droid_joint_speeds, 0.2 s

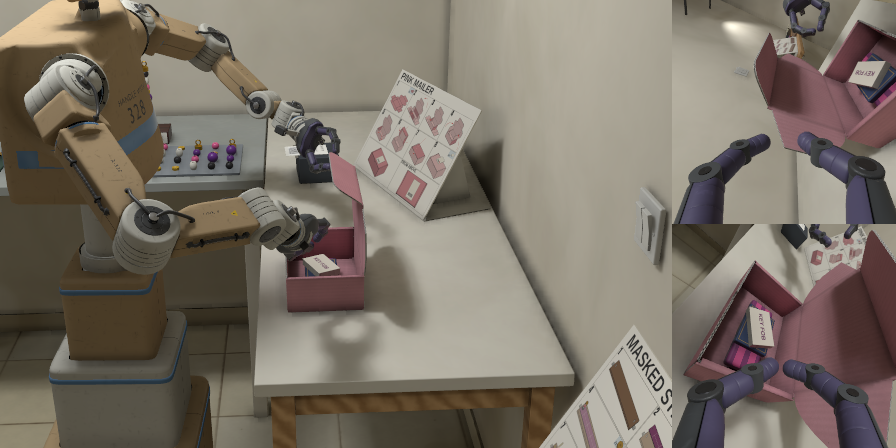R joints 40 43 -54 96 -42 4 86, 434 -105 161, 27 82 -51, 74 16 65, 3, tips 0 -13 143, 0 7 141. L joints 53 60 -95 85 18 39 88, 466 225 213, 45 -89 -12, -40 -7 -91, 25, tips 0 21 146, 0 -21 146. Torso joints 588. Base. Camera 482 -1821 960, 0 91 -41, 100 0 -1

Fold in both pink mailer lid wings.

[-0.06, 0.06, 0.29, -0.74, -0.16, 0.89, 0.61, 0.81, 0.000, 0.000, 0.000, 0.000, 0.000, 0.000, -0.08, 0.03, 0.28, -0.11, -0.38, 0.14, 1.11, 0.80, 0.000, 0.000, 0.000, 0.000, 0.000, 0.000, 0.000, 0.000, 0.000, 0.00]
